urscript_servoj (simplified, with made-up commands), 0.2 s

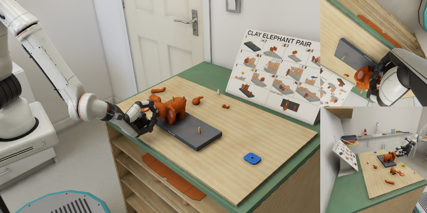R joints 55 18 134 77 54 22, 533 -288 120, 99 16 0, 0 1 -100, 0, tips 25 52 155, 26 78 158, 10 63 89, -14 61 80, -31 59 72. Torso joints 486. Base. Camera 112 -1172 730, 38 77 -52, 86 -50 -11
servoj([0.9602, 0.3173, 2.3309, 1.3499, 0.9413, 0.3891])
rq_move(255)
set_thumb([0.025, 0.052, 0.155])
set_index([0.026, 0.078, 0.158])
set_middle([0.010, 0.063, 0.089])
set_ring([-0.014, 0.061, 0.080])
set_little([-0.031, 0.059, 0.072])
set_torso([0.486])
set_base([0.000, 0.000, 0.0000])

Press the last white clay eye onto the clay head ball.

servoj([0.9530, 0.3198, 2.3257, 1.3555, 0.9386, 0.3918])
set_thumb([0.027, 0.062, 0.151])
set_index([0.028, 0.069, 0.152])
set_middle([0.010, 0.063, 0.090])
set_ring([-0.014, 0.061, 0.079])
set_little([-0.030, 0.059, 0.073])
set_base([0.000, 0.000, -0.0001])
